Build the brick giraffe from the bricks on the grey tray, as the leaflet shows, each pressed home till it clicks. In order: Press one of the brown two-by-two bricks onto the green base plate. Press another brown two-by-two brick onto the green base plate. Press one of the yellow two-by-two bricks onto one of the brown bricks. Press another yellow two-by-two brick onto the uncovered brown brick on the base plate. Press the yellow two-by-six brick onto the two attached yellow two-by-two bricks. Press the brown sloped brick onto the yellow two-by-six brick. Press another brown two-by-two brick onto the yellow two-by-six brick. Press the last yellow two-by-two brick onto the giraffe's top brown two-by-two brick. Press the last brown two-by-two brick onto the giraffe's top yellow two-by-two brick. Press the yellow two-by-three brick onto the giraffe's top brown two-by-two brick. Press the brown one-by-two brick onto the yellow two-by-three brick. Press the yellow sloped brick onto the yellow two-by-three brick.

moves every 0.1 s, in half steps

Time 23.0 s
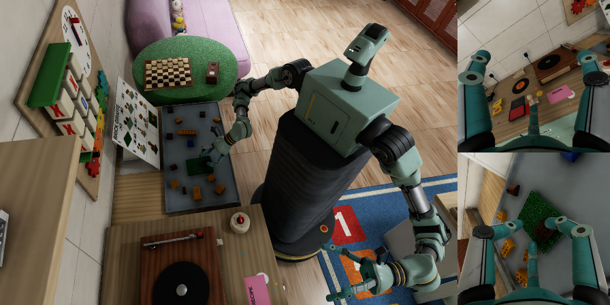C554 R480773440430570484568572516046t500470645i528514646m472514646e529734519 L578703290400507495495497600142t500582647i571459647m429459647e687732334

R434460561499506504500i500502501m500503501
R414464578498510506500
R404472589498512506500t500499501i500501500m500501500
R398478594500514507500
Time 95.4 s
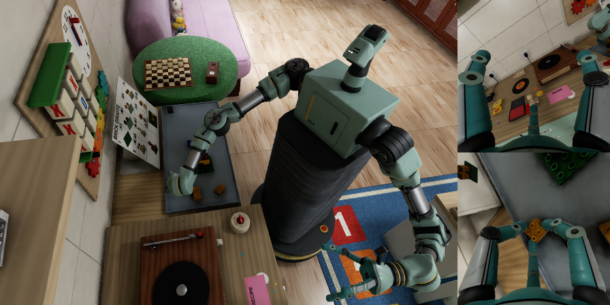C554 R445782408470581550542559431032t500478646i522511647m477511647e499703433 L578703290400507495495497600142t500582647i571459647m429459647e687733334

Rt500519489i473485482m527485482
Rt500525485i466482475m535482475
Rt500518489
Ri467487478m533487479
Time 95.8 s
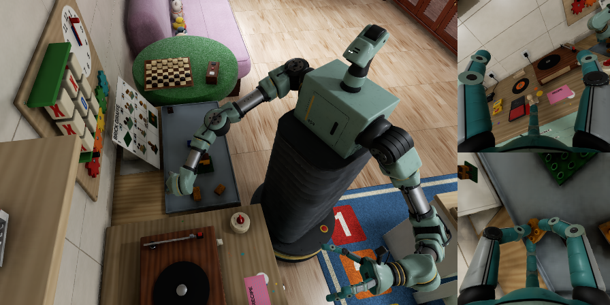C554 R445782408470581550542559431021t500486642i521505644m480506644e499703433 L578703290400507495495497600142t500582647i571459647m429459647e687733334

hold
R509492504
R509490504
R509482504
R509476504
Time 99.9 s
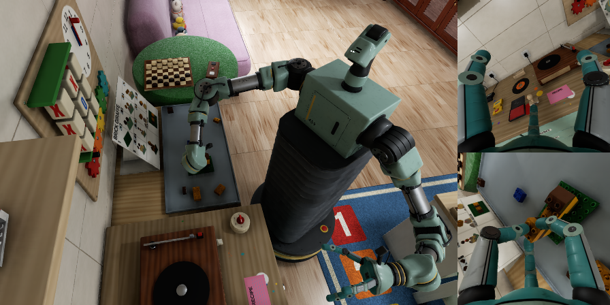C554 R465763433486576564516565426022t500484642i521501643m480501643e487686457 L578704290400507495494497600142t500582647i571459647m429459647e687733334

R504496505
hold
hold
hold
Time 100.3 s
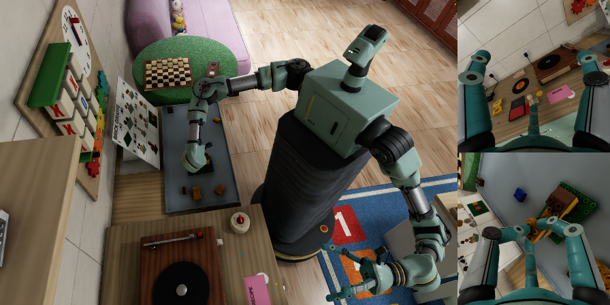C554 R465763434486576563517565425021t500485642i520502643m480503643e486685458 L578703290400507495495497600142t500582647i571459647m429459647e687733334

Rt500517490i467490478m533490479
Rt500513493i475490485m525490485
R504496501t500505498i490497496m510497496
R504492501t500499500i501500500m500501500
R504488501t500498500i501501500m499501500
R504482501t500497500i502501500m498501500
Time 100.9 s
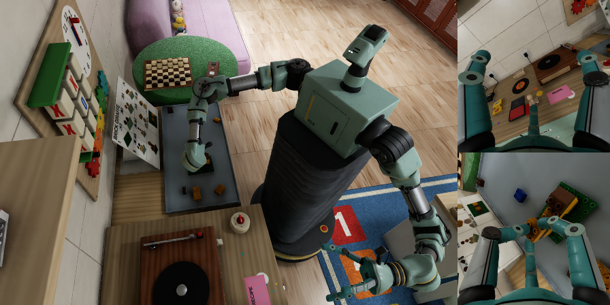C554 R465763434486577563517564425025t500484642i523503644m478504644e486684459 L578703290400507495495497600142t500582647i571459647m429459647e687733334

R506474499t500496500i502502500m498502500
R506466499t500488502i507508501m493508501
R504458498t500487503i506511502m494511502
R502454504t500489503i504510502
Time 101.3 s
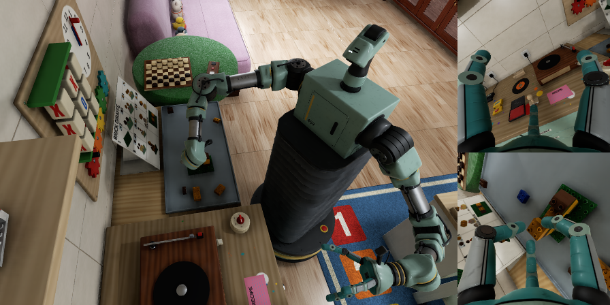C554 R465758434486577563517564425040t500473644i528510645m473510645e486681460 L578703290400507495495497600142t500582647i571459647m429459647e687733334

R492456524t500494502i502507501m498506501
R483464552t500496501m499503501
R468474583
R458482606
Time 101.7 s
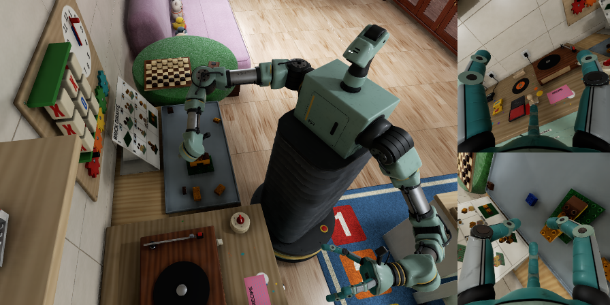C554 R463752440486577563517564425051t500467646i529516646m471516646e485676466 L578703290400507495495497600142t500582647i571459647m429459647e687733334

R451488620502498501500m500501500
R450492624
R450498627504498501500
R450502627504498501500
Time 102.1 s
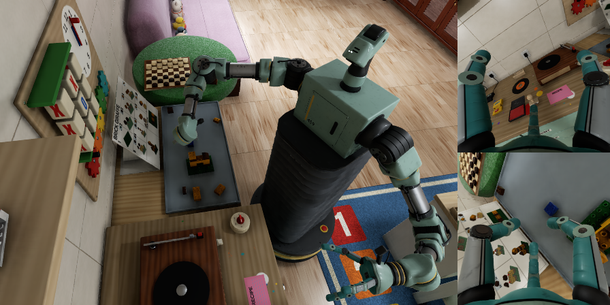C554 R454751459485576563518565426051t500466646i530516646m471517646e485676483 L578703291400507495495497600142t500582647i571459647m429459647e687733334

R450506627
R449510629503498502500
R449514629
R452518628503496502500
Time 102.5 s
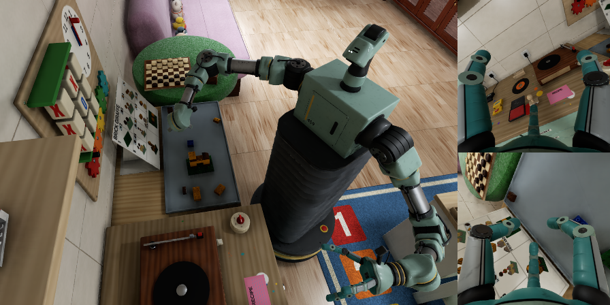C554 R446753477485575564518566427051t500466646i530516646m471517646e489679498 L578703290400507495495497600142t500582647i571459647m429459647e687733334

R450520627
R451524625
R451530625502498501500
R453536624502498501500
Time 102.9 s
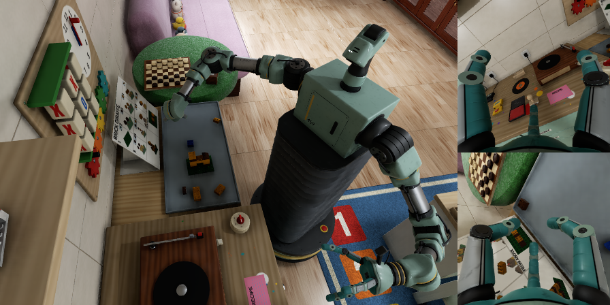C554 R437757499484575565519567428052t500466646i530516646m471517646e493683508 L578703290400507495495497600142t500582647i571459647m429459647e687733334

R455542620503496502500
R457548614
R462554601
R471556585502498501500
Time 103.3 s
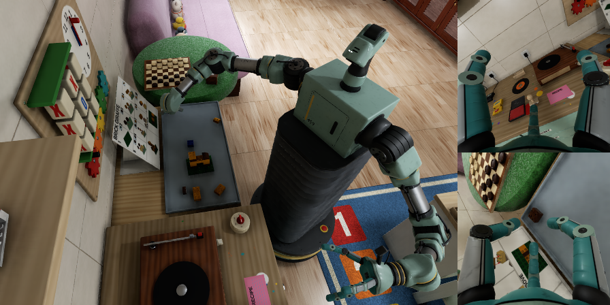C554 R429765518483574566519568429052t500466646i530516646m471517646e495687512 L578703290400507495495497600142t500582647i571459647m429459647e687733334

R481552560
R490542537
R498526520
hold
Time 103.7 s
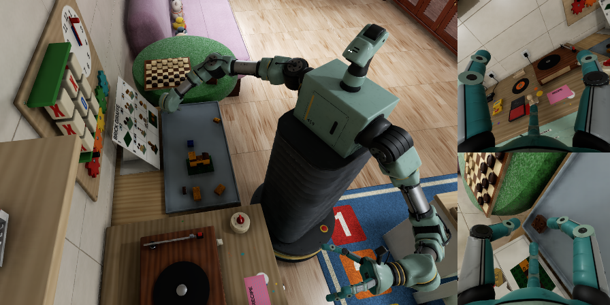C554 R426772526483573566520568429052t500466646i530516646m471517646e495692509 L578703290400507495495497600142t500582647i571459647m429459647e687733334

hold
hold
hold
R505508504
R502518511
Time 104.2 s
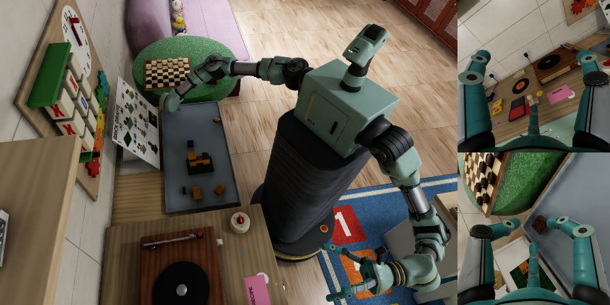C554 R425774527482573566520568429052t500466646i530516646m471517646e495692509 L578703290400507495495497600142t500582647i571459647m429459647e687733334

R500530517
R502534518
R504530515500500503500
R506522512
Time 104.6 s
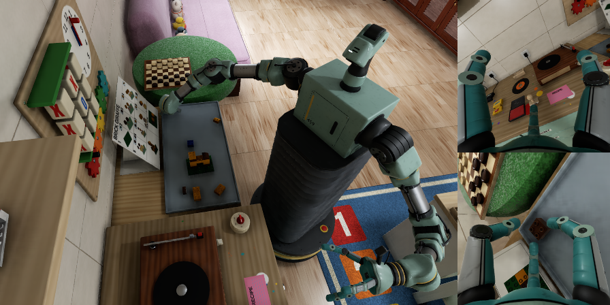C554 R424779530483573566519568429052t500466646i530516646m471517646e495697506 L578703290400507495495497600142t500582647i571459647m429459647e687733334

hold
R510504503
hold
hold
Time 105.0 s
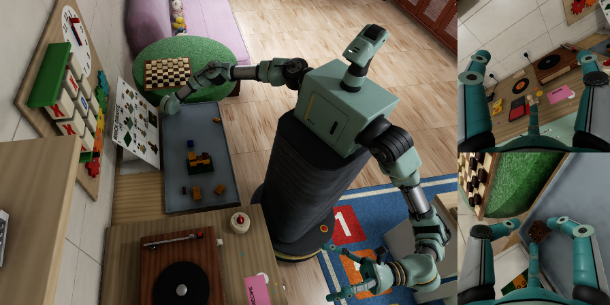C554 R424781531482573566519568430052t500466646i530516646m471517646e495698505 L578703290400507495495497600142t500582647i571459647m429459647e687733334

hold
hold
Rt500507500i493497500m507496500
Rt500511500i490495500m510494500
Rt500511500m510494500
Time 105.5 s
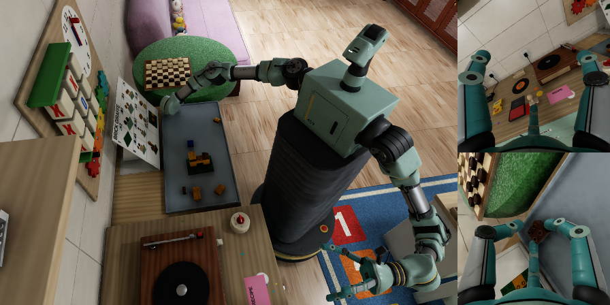C554 R424781531482573566519568430041t500472646i525514646m475514647e495698505 L578703290400507495495497600142t500582647i571459647m429459647e687733334

Rt500502500i497498499m503498499
Rt500509496i486492494m514492493
Rt500518490i474486484m527486483
Rt500526485i466482476m535482475
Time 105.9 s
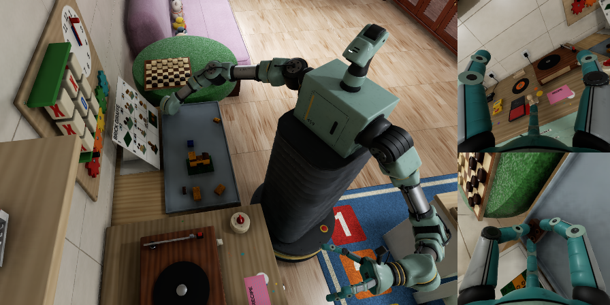C554 R424781531482573566519568430022t500487641i521506644m480506644e495698505 L578703290400507495495497600142t500582647i571459647m429459647e687733334

Rt500518489m533486477
Rt500514491i467488479
Rm532488479
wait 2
R510492497
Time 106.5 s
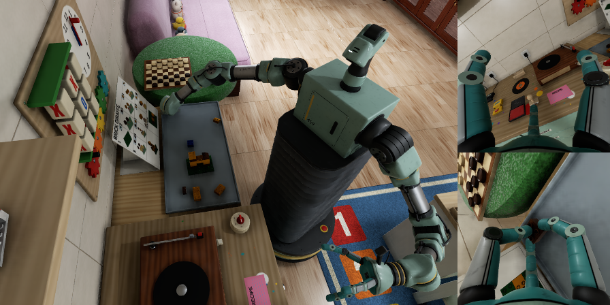C554 R424781531482573566519568430019t500488640i521504643m480504643e495698505 L578703290400507495495497600142t500582647i571459647m429459647e687733334

R510488497
R508482499
R508474499
R509460494500498500500
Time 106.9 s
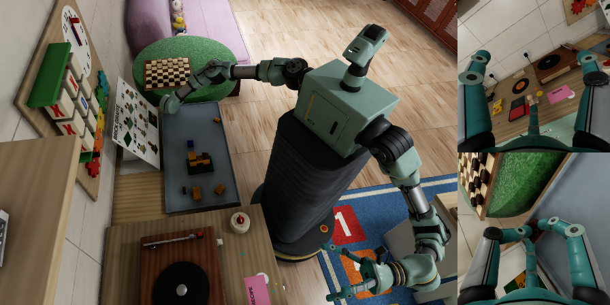C554 R424779531482573566519568430019t500488640i521504643m480504643e495697506 L578703290400507495495497600142t500582647i571459647m429459647e687733334

R512440487500496500500e496472502
R521424471500488500500
R529416449500478500500
R540420430500466500500
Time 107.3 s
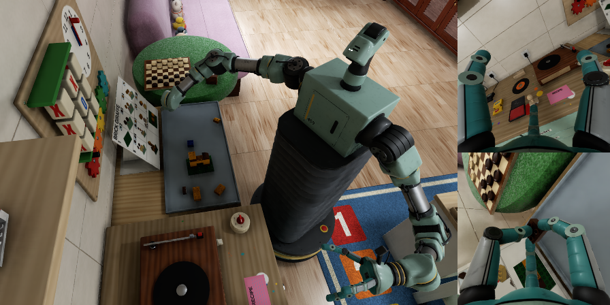C554 R426768526477573564524568431019t500488640i521504643m480504643e497689513 L578703290400507495495497600142t500582647i571459647m429459647e687732335

R546428415500458500500
R552436404500452500500
R555446399502450501500
R557454398502450501500
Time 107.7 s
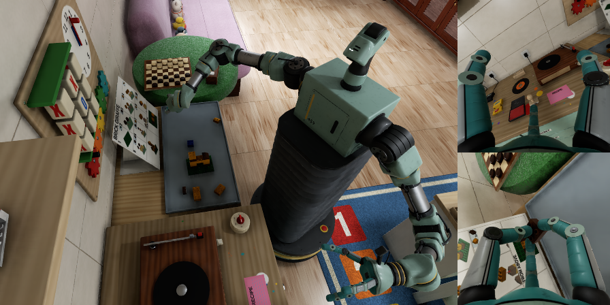C554 R432760513463573557539568438019t500488640i521504643m480504643e501682522 L578703290400507495495497600142t500582647i571459647m429459647e687732335

R557460398502450501500
R555466397500448500500
R555472397500448500500
R556476395500448500500
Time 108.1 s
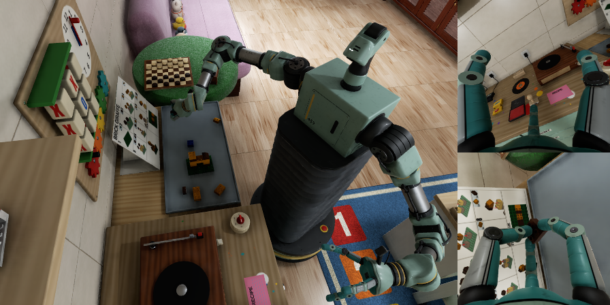C554 R439754497448572545554569452019t500488640i521504643m480504643e503681526 L578703290400507495495497600142t500582647i571459647m429459647e687732335

R556478395500448500500
R556482395500448500500
R556484395500448500500e487504481
R556488395500448500500e485506477
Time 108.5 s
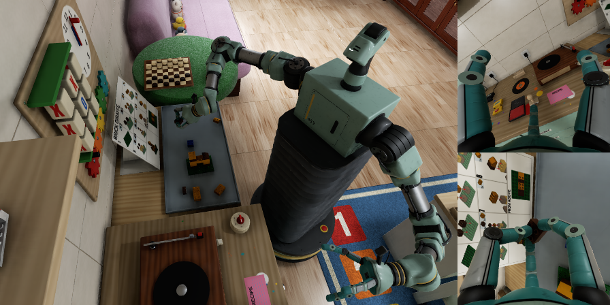C554 R448751478436572527566569471019t500488640i520504643m480503643e503681525 L578703290400507495495497600142t500582647i571459647m429459647e687732335

R556490392500448500500e481506472
R556494392500448500500
R556496392500448500500
R557498391500448500500
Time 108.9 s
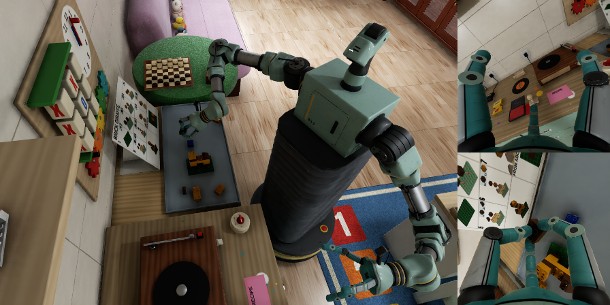C554 R454750462432572510571569489019t500488640i520504643m480503643e500682522 L578703290400507495495497600142t500582647i571459647m429459647e687732335

R557504391500448500500
R556508392500450500500
R551514401500456500500
R546518415500464500500
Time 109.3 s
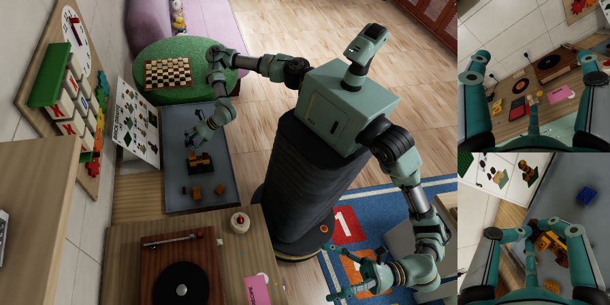C554 R463752444432572490572569510019t500488640i520504643m480503643e497685515 L578703290400507495495497600142t500582647i571459647m429459647e687732334

R537520435500476500500
R527518455
R517512473499494502500
hold
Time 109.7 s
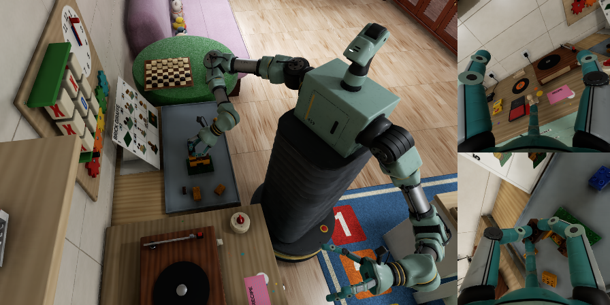C554 R466754437432572485570569516019t500488640i520504643m480503643e495688510 L578703290400507495495497600142t500582647i571459647m429459647e687732334

hold
R506500499500500500500
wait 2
R504504501504500498500
R503508500505500496500
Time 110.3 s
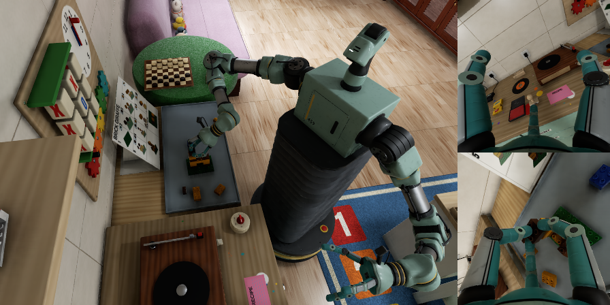C554 R466755436433572485570569516019t500488640i520504643m480503643e495688510 L578703290400507495495497600142t500582647i571459647m429459647e687732335

R503510500
R504510498
Re497498493
R506506499
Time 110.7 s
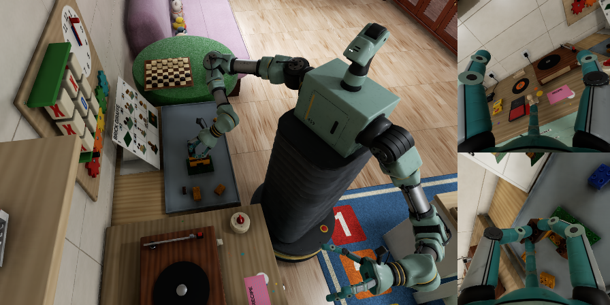C554 R466757436434573486571568517019t500488640i520504643m480503643e494689509 L578703290400507495495497600142t500582647i571459647m429459647e687732335

R506506499
R504510501
R507514500
R509518501
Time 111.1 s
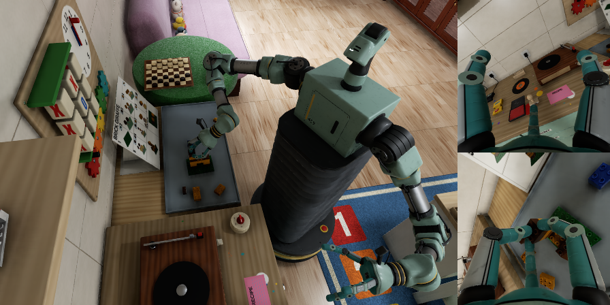C554 R466757436433573486571568517019t500488640i520503643m480503643e494689508 L579703290400507495495497600142t500582647i571459647m429459647e687732335

R510524500
R512530501501502498500
R512528501
R510530503
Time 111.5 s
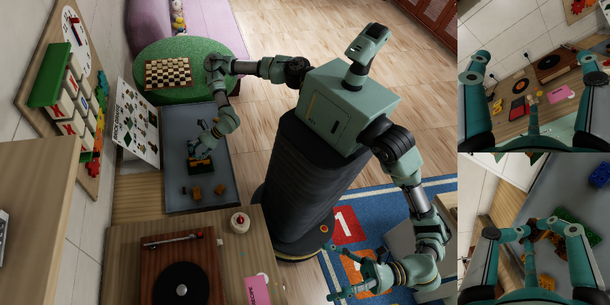C554 R467758436432572486570570517020t500486640i521502643m480501643e494690508 L579703291400507495495497600142t500582647i571459647m429459647e687732335

R509530501
R509526501
R506514502
R503502500
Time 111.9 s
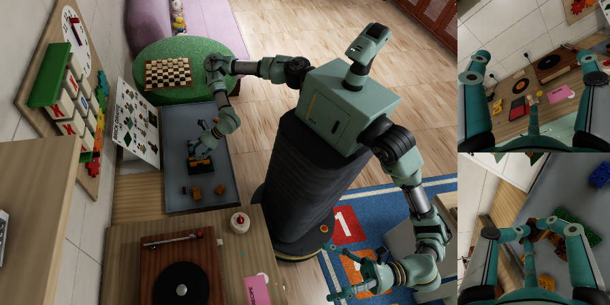C554 R467759436432571486570570517021t500486640i521501643m480500643e494690508 L579703290400507495495497600142t500582647i571459647m429459647e687732334

R503498500
hold
hold
hold
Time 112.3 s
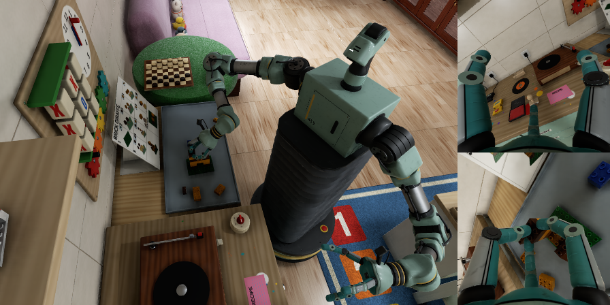C554 R466758436433573486571568517020t500487640i520502643m480501643e494689508 L578703290400507495495497600142t500582647i571459647m429459647e687732334

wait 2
R504498501t500514493i469490480m531490480
R504494501t500506497i477494487m524494487
R504490501t500492503i494504498m506504498
R506484499t500481506i508511503m492512503
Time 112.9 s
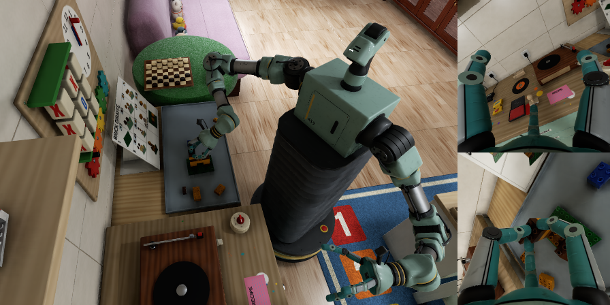C554 R466758436433573486571568517021t500486641i521502643m479502643e494689508 L578703290400507495495497600142t500582647i571459647m429459647e687732335

R506474499t500478506i511513503m489514503
R506468499t500477506i511514503m489515503
R506460499t500485502i505509501m495509501
R508454496500498500500i500504500m500503500
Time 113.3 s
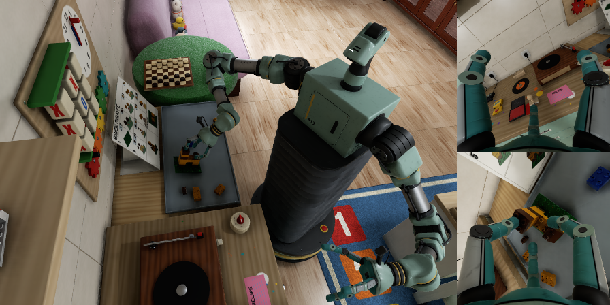C554 R467754437434573486571568517056t500462647i531517646m469517647e494687509 L578703290400507495495497600142t500582647i571459647m429459647e687732335

R524454483500494500500i498500500
R542460469500486500500t500499500m501499500
R563474454500476500500t500501500
R571488445500466500500t500503500e491502479
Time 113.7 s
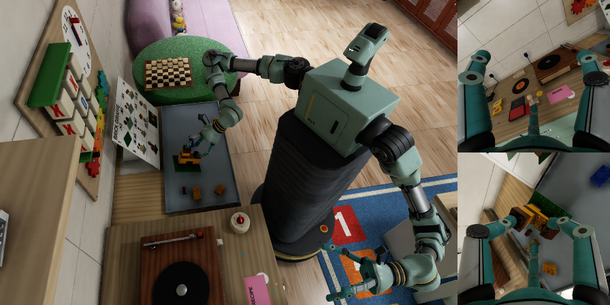C554 R471748433435574482570568521056t500459647i529517646m470517646e493685508 L578703290400507495495497600142t500582647i571459647m429459647e687732335

R577502442500458500500t500503500e494508478
R577514442499454502500t500504500e496512482
R577522445499454502500
R576532446498454499500t500503499
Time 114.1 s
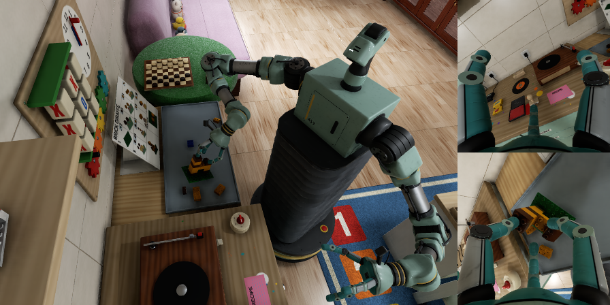C554 R482749423440573467563568537053t500464647i529517646m470517646e492687504 L578703290400507495495497600142t500582647i571459647m429459647e687732335

R574540445498454499500
R574550445498452499500
R573564447498454499500
R569576449498456499500
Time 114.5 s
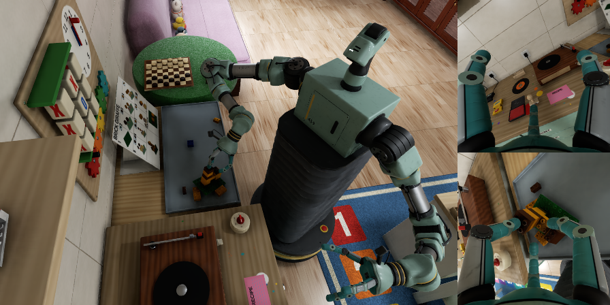C554 R492755416449573455554568549051t500466646i529517646m470517646e492693500 L578703290400507495495497600142t500582647i571459647m429459647e687732335

R560584457500464500500
R550582465500472500500
R540576479501482498500t500505500
R531574488t500514499
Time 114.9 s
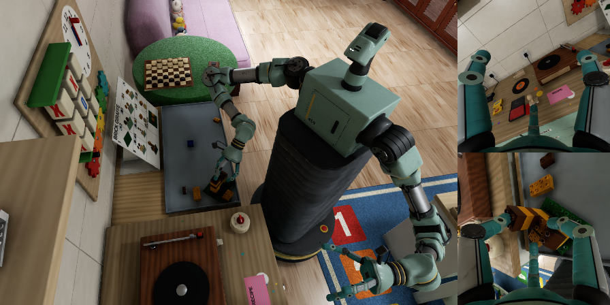C554 R500765408457570443541571557064t500448647i530517646m470517646e493700497 L579703291400507495495497600142t500582647i571459647m429459647e687732335

R521564495t500523499
Rt500530498i499501500
Rt500536497
Rt500541495i498502500
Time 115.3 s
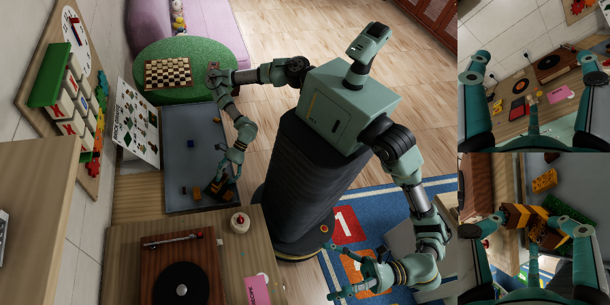C554 R502767407456566439538575554068t500443647i531516647m470517646e494703497 L579703291400507495495497600142t500582647i571459647m429459647e686732334

R500502497500500500500t500533497i508508500m490506500
Rt500534496i509509500
Rt500534495i510508500
Rt500530494i504502500
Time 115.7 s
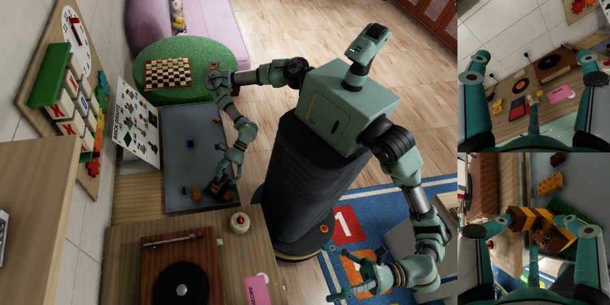C554 R501765405454563437536578551075t500454647i539524647m462522646e495704498 L578704290400507495494497600142t500582647i571459647m429459647e687732334

Ri500499500
R509518509
R507516507t500525494i499498500
hold
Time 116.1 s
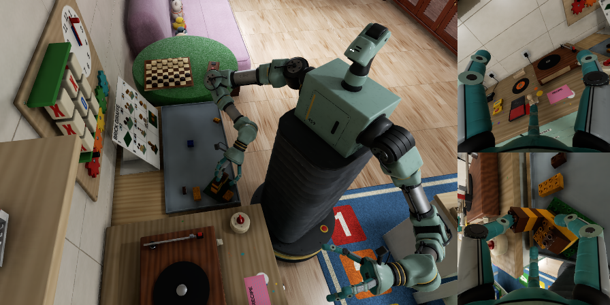C554 R501764405454563437536578552074t500456647i540524647m461523646e495704498 L579703290400507495494497600142t500582647i571459647m429459647e687732334

R507514507t500524494
R507512507
R507510507t500523494
R507510507t500522494
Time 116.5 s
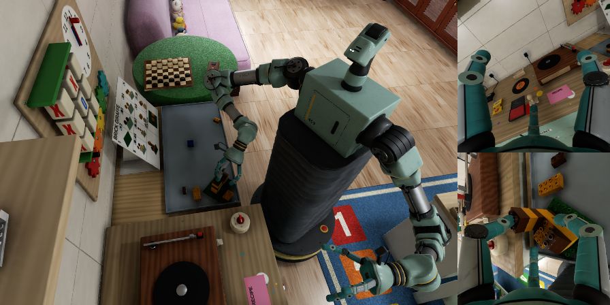C554 R501764405455564438536577552074t500457647i540523647m461523646e494703498 L578703290400507495495497600142t500582647i571459647m429459647e687732334

R507508507t500521494
R506508505
R506508505t500519495
Rt500517495
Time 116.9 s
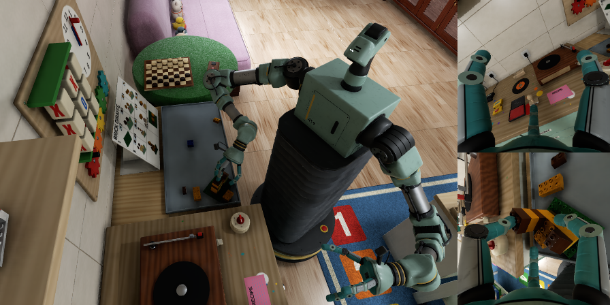C554 R501763405455564438537577553072t500459646i540523647m461523646e494703497 L578703290400507495495497600142t500582647i571459647m429459647e687732335

Rt500516496
R503510510t500515496
R499510512t500514497
R494510515t500513497
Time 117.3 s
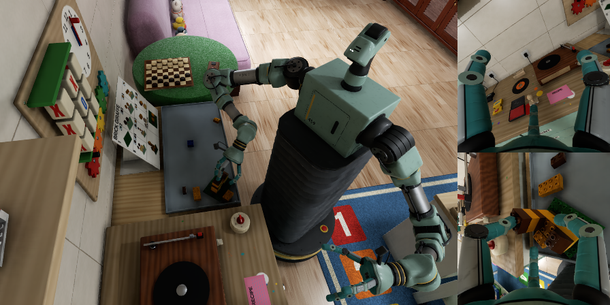C554 R501763406456565438537576553071t500460646i540523647m461523646e494702498 L579703290400507495495497600142t500582647i571459647m429459647e687732335

R489512515t500512497
R487512515t500510498
R488512513t500509498
R491512513t500508499
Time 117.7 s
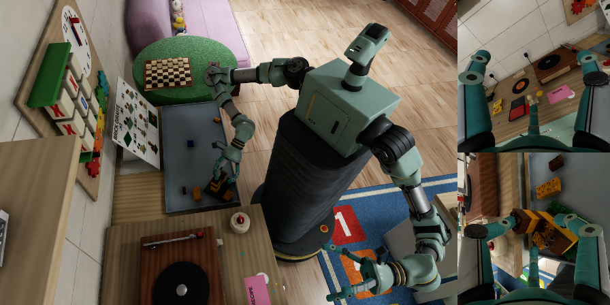C554 R499763407456565438537576553072t500460646i540523647m461523646e494701500 L579703290400507495495497600142t500582647i571459647m429459647e687732334

Rt500508499
Rt500507499
Rt500506499
hold
Rt500505500
R499510504t500505500
